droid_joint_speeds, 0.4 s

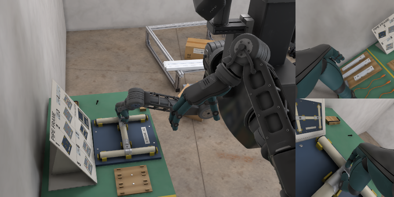R joints -7 13 1 118 -21 -97 65, 426 -388 798, 1 0 -100, 38 -92 0, 6, tips 17 32 106, 18 64 107, 7 43 74, -10 40 65. L joints 120 71 -56 135 108 -110 66, 293 245 1296, 0 0 -100, -100 0 0, 96, tips 15 12 123, 21 -106 124, 4 -106 125, -13 -107 122. Torso joints 339. Base. Camera 544 908 1848, -15 -80 -58, -99 17 2

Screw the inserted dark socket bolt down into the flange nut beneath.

[0.03, 0.01, 0.03, 0.01, 0.02, -0.03, -0.03, 1.00, 0.001, 0.013, -0.005, 0.004, -0.014, -0.005, 0.000, 0.000, -0.011, 0.000, 0.000, -0.012, 0.00, -0.01, 0.00, 0.00, 0.00, 0.00, 0.01, 0.00, 0.000, 0.000, 0.000, 0.000, 0.000, 0.000, 0.000, 0.000, 0.000, 0.000, 0.000, 0.000, 0.000, 0.000, 0.000, 0.000]
